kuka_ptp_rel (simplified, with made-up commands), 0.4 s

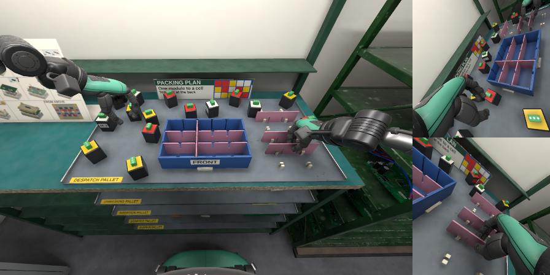R joints 66 87 -76 130 44 -53 58, 446 -296 58, 6 -1 -100, 100 1 6, 11, tips 15 34 125, 23 60 126, 6 60 125, -10 40 66, -22 39 60. L joints 99 76 -89 117 92 -57 1, 473 228 161, 0 0 -100, -76 64 0, 25, tips 15 -27 124, 23 -67 125, 6 -67 125, -10 -41 66, -21 -39 59. Torso joints 270. Base. Head -1 43. Camera 125 -1 462, 66 -1 -75, -1 -100 0

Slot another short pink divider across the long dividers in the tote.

R: PTP_REL {A1 -0.10, A2 -0.07, A3 -0.09, A4 -0.06, A5 -0.21, A6 0.08, A7 0.12}
R: GRIP(0.0)
R: SET_thumb({thumb_x 0.1, thumb_y 6.1, thumb_z 0.1})
R: SET_index({index_x 0.1, index_y -7.0, index_z 0.2})
R: SET_middle({middle_x 0.0, middle_y -7.3, middle_z 0.1})
